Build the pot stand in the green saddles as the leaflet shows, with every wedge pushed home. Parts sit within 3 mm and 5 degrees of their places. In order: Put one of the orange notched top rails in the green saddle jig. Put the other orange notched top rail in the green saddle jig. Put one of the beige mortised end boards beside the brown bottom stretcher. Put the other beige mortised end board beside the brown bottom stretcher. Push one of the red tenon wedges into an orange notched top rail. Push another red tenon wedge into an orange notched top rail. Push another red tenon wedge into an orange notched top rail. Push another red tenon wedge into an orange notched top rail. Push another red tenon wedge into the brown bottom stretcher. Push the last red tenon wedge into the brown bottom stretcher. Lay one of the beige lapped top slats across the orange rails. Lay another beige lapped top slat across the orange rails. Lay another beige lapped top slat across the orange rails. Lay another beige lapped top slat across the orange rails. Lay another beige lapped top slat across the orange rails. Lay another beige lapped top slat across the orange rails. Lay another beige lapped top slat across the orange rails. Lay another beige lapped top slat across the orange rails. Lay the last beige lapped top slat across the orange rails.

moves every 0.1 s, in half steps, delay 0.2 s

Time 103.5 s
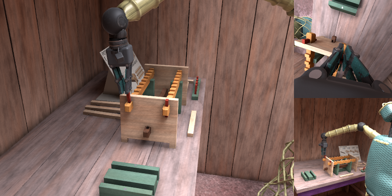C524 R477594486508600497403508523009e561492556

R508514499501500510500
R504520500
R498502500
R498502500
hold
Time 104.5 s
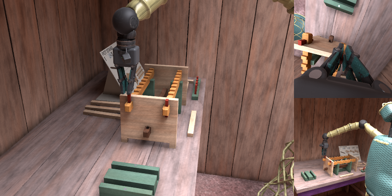C524 R479594486499600499403499524009e563487556

R504498500
hold
R502502500
R500504500502502500500
R500508500
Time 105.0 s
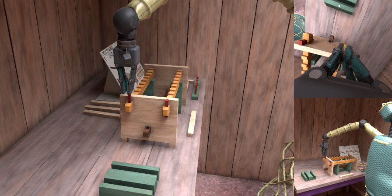C524 R479594486499600499403499523009e563486557

R500510498500500500500
R500512500
R500510502498500500500
R502510500
R502510500498500500500
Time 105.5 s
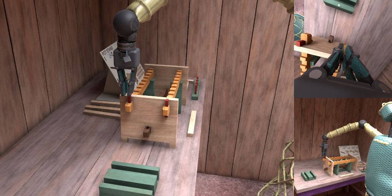C524 R479596486499600499403499524009e563488556

R502512500
R500512500498500500500
R500512500
R500512500
R502512500
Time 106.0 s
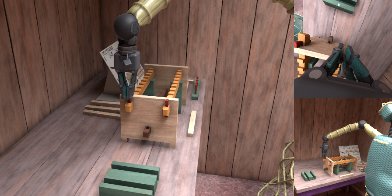C524 R479599486499600497403499524009e562489557

R502510500
R502510500502500500500
R500512500
R500512500502500500500
R502510500
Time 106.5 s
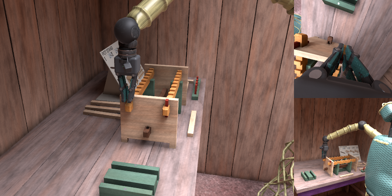C524 R479602486498600498403499524009e561491556

R502510500
hold
hold
hold
R500500500502500500521
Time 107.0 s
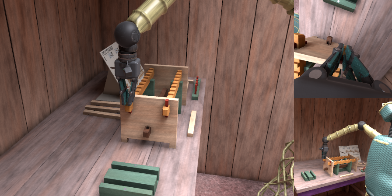C524 R479605486498600499403499524009e561491555

hold
hold
hold
R502498500
R500478496
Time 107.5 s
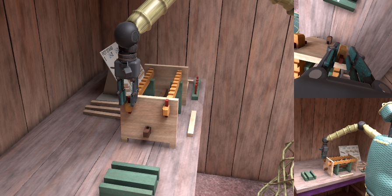C524 R479605486498600499403499524030e561491555

R499454494e507484507
R507430505500508500500
R517420524500516498500
R527424548500526498500
R539442562500534500500
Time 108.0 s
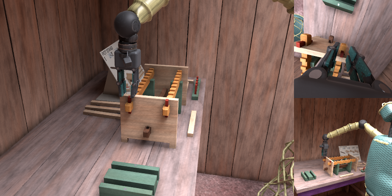C524 R480592488499600500404499529030e565483558

R544462572500540500500
R544474572500540498500e541450550
R544484572500540498500e539458548
R544492574502542498500e540458542
R544496572502542498500
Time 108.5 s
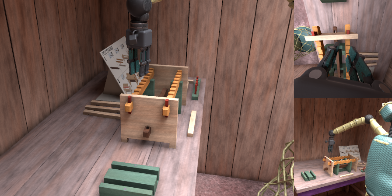C524 R491581506498600499420499560030e576467570

R544496572500542498500
R543500570500540500500
R544504572502540500500
R546504572502540498500e537472530
R543504570500540498500
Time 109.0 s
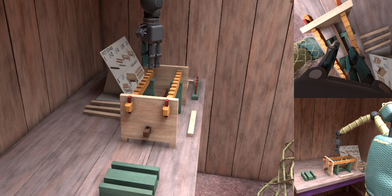C524 R502581524498600500446499584030e585459578

R544508572500540498500
R544510572500540500500
R543510570502542500500
R543510570502542498500e532478521
R544512572500540498500
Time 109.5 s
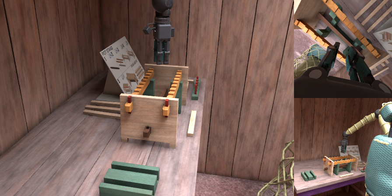C524 R513584543499600499481500598030e596451585

R544514572500540500500
R544514572502540500500
R545514570502540498500
R543514568500540498500e528488517
R544516572500540500500e528488517
